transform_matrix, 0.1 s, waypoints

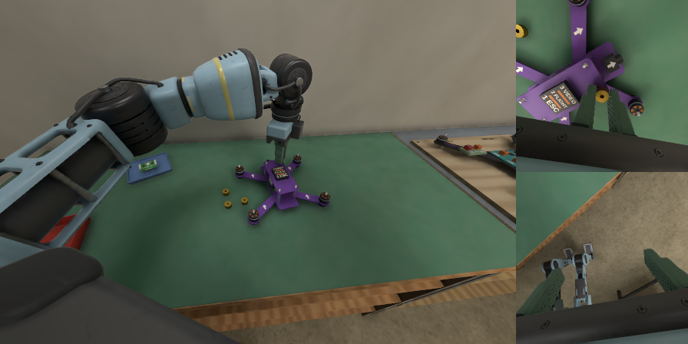R 365 -339 206, 0 0 -100, 0 -100 0, 110. L 603 91 75, -1 -1 -100, 99 -12 -1, 17. Base. Head 19 44. Camera 217 27 382, 68 24 -69, 33 -95 0
right matrix: 1.000 0.001 0.001 0.365 0.001 -1.000 -0.001 -0.339 0.001 0.001 -1.000 0.206; gripper: 0.110
left matrix: 0.122 0.992 -0.008 0.603 0.992 -0.122 -0.007 0.091 -0.008 -0.007 -1.000 0.075; gripper: 0.017
base: 0.000 0.000 0.000
head: 0.332 0.761

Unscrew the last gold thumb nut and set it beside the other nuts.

right matrix: 1.000 0.000 0.000 0.365 0.000 -1.000 0.000 -0.339 0.000 0.000 -1.000 0.206
left matrix: -0.382 0.924 -0.005 0.603 0.924 0.382 -0.006 0.091 -0.004 -0.007 -1.000 0.075; gripper: 0.012
head: 0.320 0.761
